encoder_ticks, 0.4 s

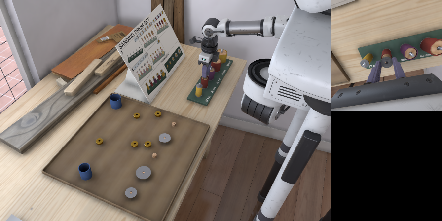R joints 103 102 -102 110 -83 75 3, 542 -362 101, 0 0 -100, 2 -100 0, 32. Torso joints 617. Base. Camera 195 713 952, 32 -63 -70, -89 -46 1
3224,3203,889,3296,1105,2905,2081,32,617,0,0,2048

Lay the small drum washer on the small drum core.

3218,3188,867,3293,1084,2890,2085,0,617,0,0,2048
